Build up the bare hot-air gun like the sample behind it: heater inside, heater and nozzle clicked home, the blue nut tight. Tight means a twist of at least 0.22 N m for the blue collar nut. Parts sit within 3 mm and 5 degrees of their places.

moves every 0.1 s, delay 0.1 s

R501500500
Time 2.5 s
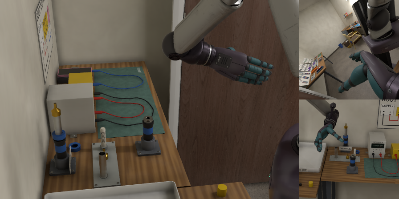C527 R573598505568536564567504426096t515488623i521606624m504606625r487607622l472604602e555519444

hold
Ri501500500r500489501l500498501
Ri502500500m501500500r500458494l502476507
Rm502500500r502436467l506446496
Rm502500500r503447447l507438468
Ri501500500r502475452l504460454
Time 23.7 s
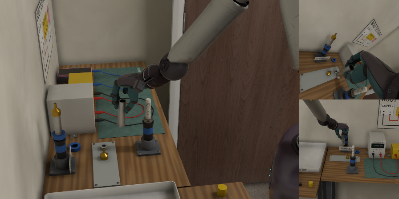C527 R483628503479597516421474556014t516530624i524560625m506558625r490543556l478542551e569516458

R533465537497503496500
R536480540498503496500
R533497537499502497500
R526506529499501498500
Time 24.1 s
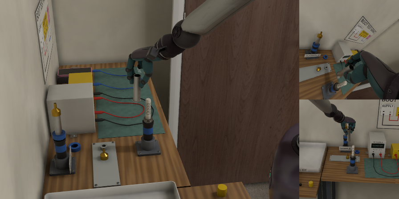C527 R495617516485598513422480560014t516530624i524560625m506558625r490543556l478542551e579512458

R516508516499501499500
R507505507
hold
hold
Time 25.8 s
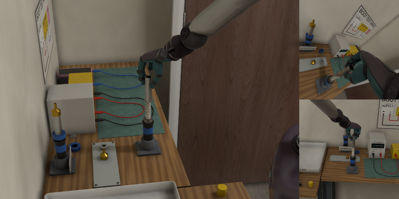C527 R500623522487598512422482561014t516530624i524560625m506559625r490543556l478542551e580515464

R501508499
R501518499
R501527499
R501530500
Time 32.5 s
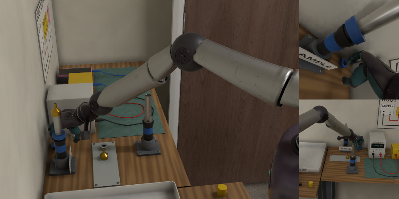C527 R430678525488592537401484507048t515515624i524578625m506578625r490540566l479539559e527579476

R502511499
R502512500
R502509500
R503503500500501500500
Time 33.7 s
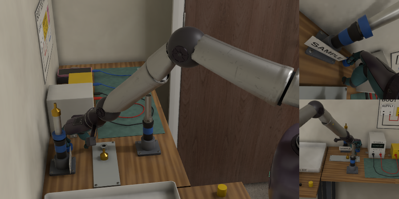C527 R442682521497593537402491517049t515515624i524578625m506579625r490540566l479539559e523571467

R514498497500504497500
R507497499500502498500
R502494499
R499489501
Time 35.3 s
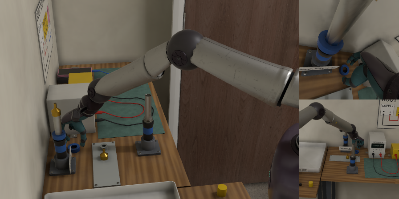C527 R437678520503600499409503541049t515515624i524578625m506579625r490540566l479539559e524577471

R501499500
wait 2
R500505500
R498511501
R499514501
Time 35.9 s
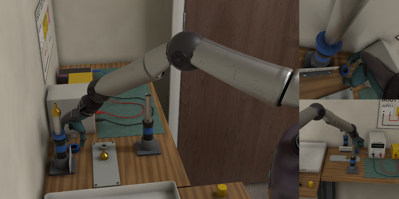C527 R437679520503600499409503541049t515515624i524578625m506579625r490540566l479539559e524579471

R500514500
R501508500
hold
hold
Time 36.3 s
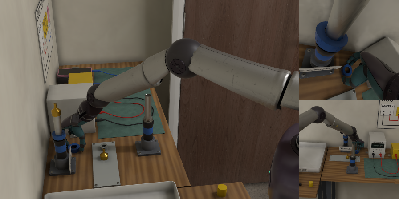C527 R437683520503600499409503541049t515515624i524578625m506579625r490540566l479539559e523582471

Rt500505500i500495500m500495500
hold
Ri500495500m500495500
Rt500504500i500495500m500495500
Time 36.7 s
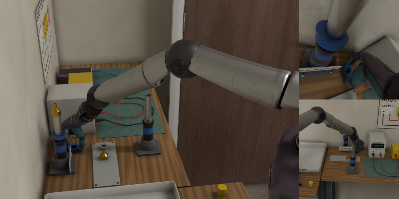C527 R437683520503600499409503541040t515519624i524574625m506574625r490540566l479539559e523582471

Ri500495500m500495500
Rt500503500i500495500m500495500
Rt500499500i500495500m500501500
Rt500504500i500499500m500498500
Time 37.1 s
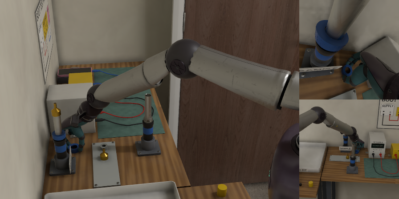C527 R437683520503600499409503541035t515520624i524569626m506570626r490540566l479539559e523582471

Rt500512498i499496499m500495498r500500498l500500498
Rt501520496i499494498m500491497r500500497
R501498500t501511498i499496499m500495498l500500497
R501493500t501512497i499494498m500494498r500500497
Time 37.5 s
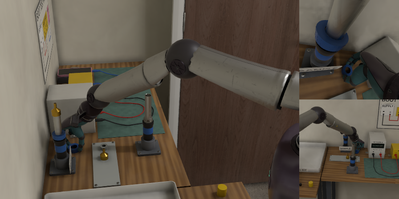C527 R437683520503600499409503541033t515522624i524569625m506570625r490540564l479540557e523582471

R501486500t501513497r500500497l501501498
R501476500m500493498l501501498
R502470500t501514497r500500497l501501498
R502476500i499493499l500500498
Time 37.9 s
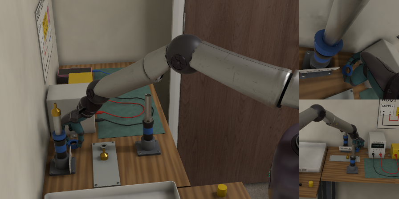C527 R436676520503600499409503541033t515522624i523569625m506570625r490540561l479541555e524576471

R502487499r500500497l500500498
R501496499t501515497l500500498
Rm500492498r500501498
Ri499492498l500501498
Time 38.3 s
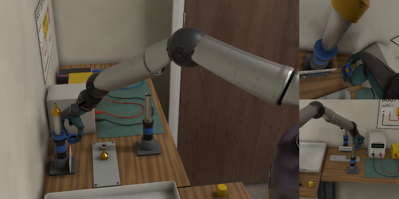C527 R437673520503600499409503541033t515522624i524569625m506570625r490540558l479541552e524574470

Rt501516496m500492497r499501499
Rr499501499
R507493501500501500500t501517496
R516483501500502501500m500492497r500501499
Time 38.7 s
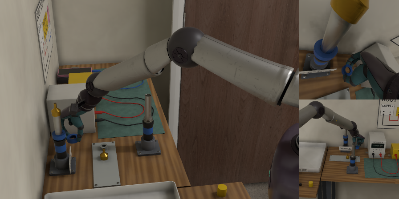C527 R437673520503600499409503541032t515522624i524569625m506570625r490541557l478541551e524573470

R528470502501503503500t501518496i499491498m500491497r500501499
R538460501502504504500
R544453502502505504500r500501499
R547451501502505503500
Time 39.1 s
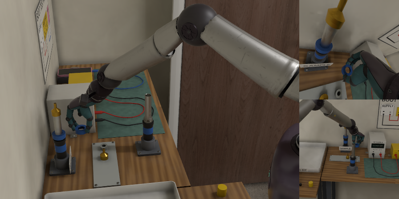C527 R448660521499600501411498545032t515522624i524569625m506570625r490542556l478542551e532554471

R547450501502505503500
R547450502502505503500
R547450501502505504500
R547451502502505504500
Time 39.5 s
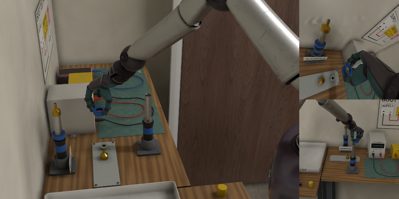C527 R464643521494600504414493551032t515522624i524569625m506570625r490543556l478542551e547535469

R548452501502506504500
R550455502502506504500
R554465501502506504500
R560481502502506504500
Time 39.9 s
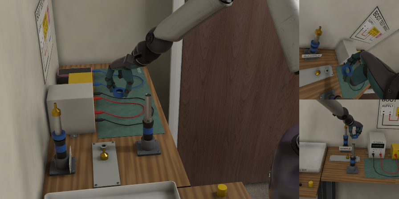C527 R481627521489599508419486557032t515522624i524569625m506570625r490543556l478542551e565521465

R557497502501505503500
R548507502501504502500
R533510501
R518507500500501501500
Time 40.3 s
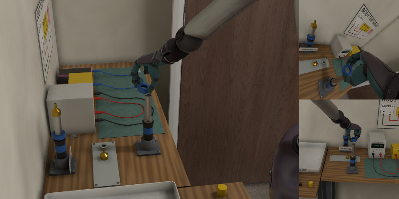C527 R499627522486598511422483560032t515522624i524569625m506570625r490543556l478542551e580517469

hold
hold
Rt502518496
hold
hold
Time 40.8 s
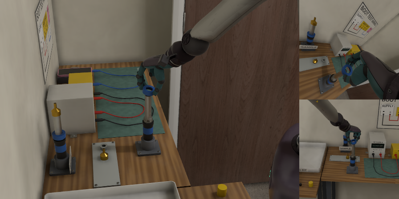C527 R500628522486598510422482561032t515522624i524569625m506570625r490543556l478542551e582517470

R501505500501500501500
R501510499e504507514
R501512499e504509516
R501510499500500501500e502507513
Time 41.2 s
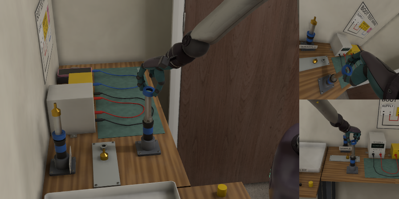C527 R500630522485598511423481561032t516522624i524569625m506570625r490543556l478542551e583519474

R501507500
R500505500
R499502501
R498501501
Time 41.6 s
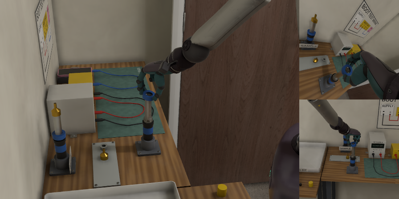C527 R500633522484598511423481561032t516522624i524569625m506570625r490543556l478542551e582521476

R498500501499500499500
R498500501498500497500
R499500502496500494500
R499501502494500492500
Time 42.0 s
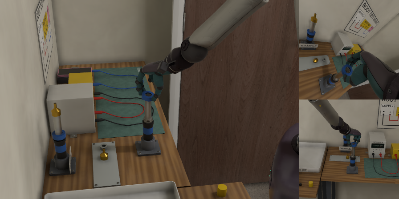C527 R499633522486599509422484561032t516522624i524569625m506569625r490543556l478542551e579520474

R499502501492500490500
R499501500492500489500
R500500500494500492500
hold
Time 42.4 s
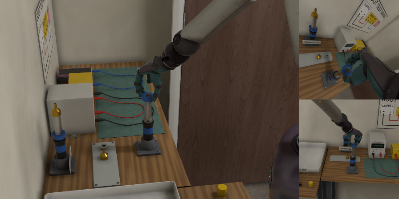C527 R499635522499600500421499561032t516522624i524569625m506569625r490543556l478542551e568520466

R502499500
hold
hold
R501504499
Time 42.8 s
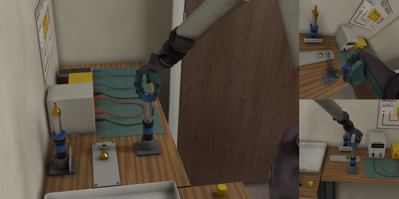C527 R499634522500600498421502562032t516522624i524569625m506569625r490543556l478542551e567520465

R501509499500498500500
R502512499500486500500
R502511499500473500500
R502509500500463500500t501519495m500493498e539521553
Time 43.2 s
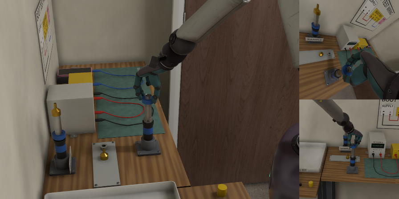C527 R499638522501600498416502554032t516522624i524569625m506569625r490543556l478542551e572522474

R501508500500453501500e538530555
R500510499500445501500
R500511499499440501500
R501512499499439501500
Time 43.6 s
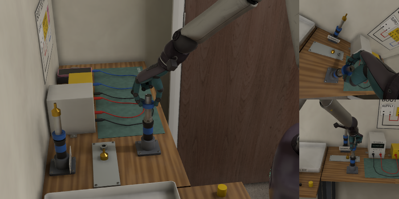C527 R499641522502600499400502498032t516522624i524569625m506570625r490543556l478542551e583534492

R502512499499438501500
R502513499500438500500
R502513499500439500500
R501513498500439500500
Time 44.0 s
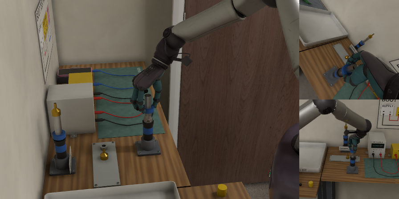C527 R500646522501600501429502430032t516522624i524569625m506570625r490543556l478542551e579551504

R502513498500439499500
R501512498500442499500
R501510498500459499500
R501509498500483499500
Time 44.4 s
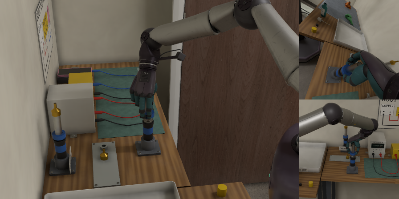C527 R500651522500600502492502400032t516522624i524569625m506570625r490543556l478542551e565565505

R501505498500515499500
R501502498500541499500
R500501499500557500500
R500501499500564500500
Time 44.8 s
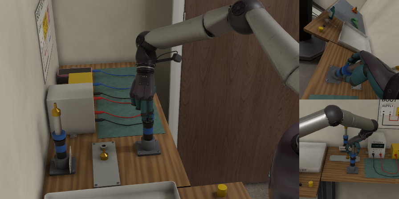C527 R500652522501600502472502404032t515522624i524569625m506569625r490543556l478542551e572561506

R500501499500565500500
R501501499500566501500
R501501499500566501500
R501501500500566501500
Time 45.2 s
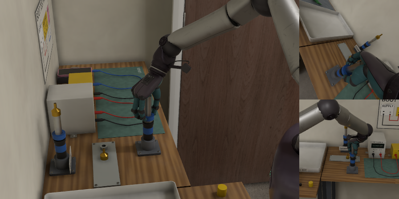C527 R500652522502600500412502452032t515522624i524568625m506569625r490543556l478542551e583546502

R501501500500565500500
R501501500500564500500t504519495i498491497
R502500500501557500500
R502500500501550500500
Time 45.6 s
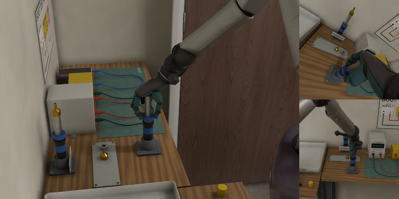C527 R499652522502600497404502527032t515522624i524568625m506569625r490543556l478542551e576533489

R502500499501544500500
R502499499501538500500
R501499500501533500500
R501499500501529500500
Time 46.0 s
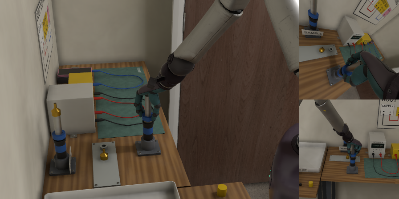C527 R500653522501600497430503571032t516523624i524569625m506570625r490543556l478542551e556528470

R501499500501528500500
R501499499501527500500
R500498499501529500500
R499498499501531501500e440556411
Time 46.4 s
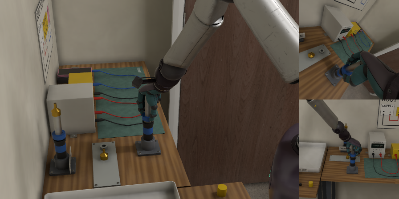C527 R500653522500600497458503591032t516523624i524569625m506570625r490543556l478542551e535535444

R499497499501532501500t501517496i498489498m500492498
R499497499501535501500
R498497499501542500500
R498497499501549500500
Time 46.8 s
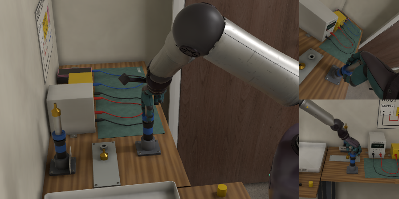C527 R500653522498600497497503600032t515523624i524569625m506570625r490543556l478542551e519560419

R499497498501556500500
R499498498500561500500
R499498498500564500500e489545530
R500498499500565500500t504516496m500489496
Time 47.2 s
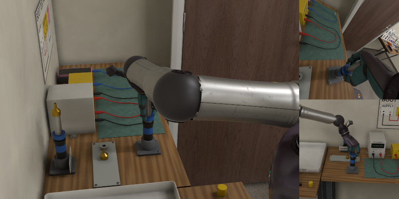C527 R500653522498600499562503579032t514524624i524570626m506572626r490543556l478542551e513583418

R500498498500565500500
R500499498499565500500e500511566
R500499498499564500500
R500499498499563500500
